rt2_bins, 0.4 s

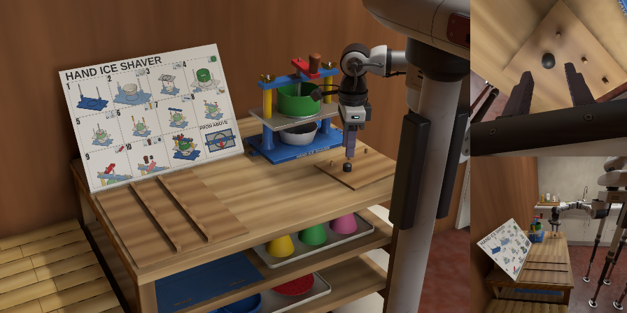R 614 -84 74, 1 0 -100, 89 -45 0, 42. Camera -430 697 740, 80 -36 -47, -43 -90 -2

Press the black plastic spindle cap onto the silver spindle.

0 128 128 124 128 128 128 157
